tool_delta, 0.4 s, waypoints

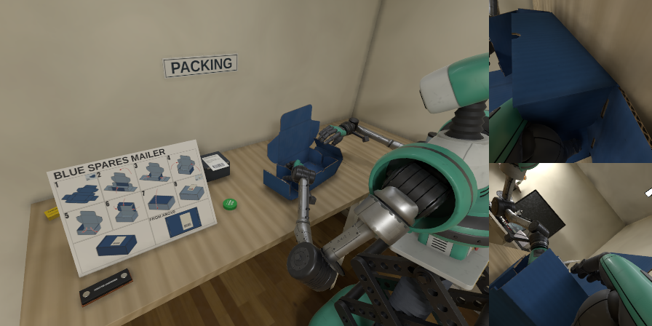R 390 542 1048, -68 63 -37, -36 -74 -57, 96, tips 16 -14 122, 21 105 125, 4 106 126, -12 107 121, -28 104 102. L 199 625 915, -54 60 59, -74 0 -67, 0, tips 15 -41 124, 18 -54 126, 4 -52 125, -12 -51 120, -28 -50 109. Base. Camera 1456, 2 52 85, 100 -3 0

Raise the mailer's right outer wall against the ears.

R498528533503499501500t499504501i500501500m500500500r500500500l500500500 L507500511501497500501t503474488i502517494m500504498r500501500l500500500 B500500500
